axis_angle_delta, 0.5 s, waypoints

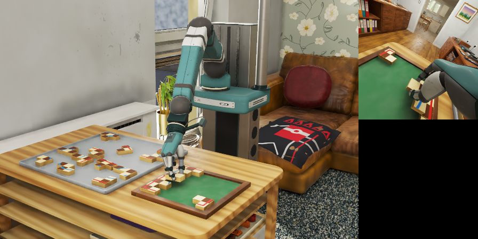R 696 244 48, 0 26 -96, 100 -1 0, 14, tips 15 27 124, 15 68 125, 7 44 65. Base. Camera 1786 1024 610, -79 -56 -27, -58 82 0

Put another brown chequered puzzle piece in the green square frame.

position: -0.1 -0.1 -1.2; rotation: 0.67 0.01 -0.75 1.4; gripper: 0.0; thumb: 0.1 0.6 -0.1; index: 0.1 -0.6 -0.1; middle: 0.0 0.0 0.0
base: 0.0 0.0 0.0
